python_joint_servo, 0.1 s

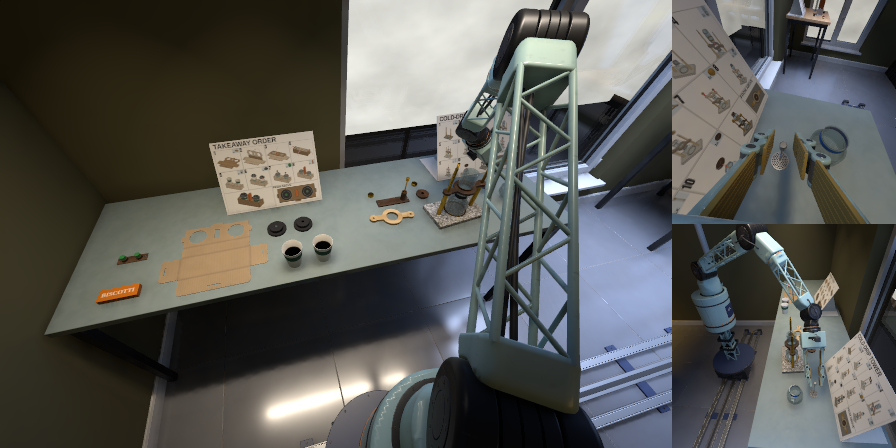R joints 33 65 75 -75 34 -65, 853 -741 113, 7 -69 -72, -99 -10 0, 38. Torso joints 220. Base. Camera 56 191 847, 64 -16 -75, -24 -97 0
arm.servo_j([0.567, 1.129, 1.304, -1.313, 0.595, -1.140])
arm.gripper.move(0.038)
torso.move(0.220)
base.move(0.000, 0.000, 0.000)

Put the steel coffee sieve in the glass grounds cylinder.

arm.servo_j([0.567, 1.129, 1.303, -1.310, 0.596, -1.142])
arm.gripper.move(0.000)
